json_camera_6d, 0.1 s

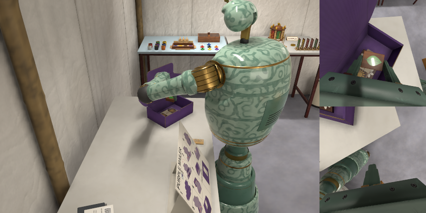R 385 -122 1738, 3 86 51, 36 -48 80, 0. L 70 -55 1738, 27 50 82, 89 21 -42, 57. Base. Camera 982, -3 -86 -51
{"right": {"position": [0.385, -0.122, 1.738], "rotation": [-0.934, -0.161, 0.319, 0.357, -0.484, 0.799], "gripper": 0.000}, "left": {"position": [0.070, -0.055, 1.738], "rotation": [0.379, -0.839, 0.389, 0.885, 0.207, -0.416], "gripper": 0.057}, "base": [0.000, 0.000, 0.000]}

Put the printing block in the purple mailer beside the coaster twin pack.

{"right": {"position": [0.385, -0.122, 1.738], "rotation": [-0.934, -0.162, 0.319, 0.357, -0.483, 0.800], "gripper": 0.000}, "left": {"position": [0.105, -0.071, 1.773], "rotation": [0.562, -0.776, 0.286, 0.748, 0.329, -0.577], "gripper": 0.047}, "base": [0.000, 0.000, 0.000]}
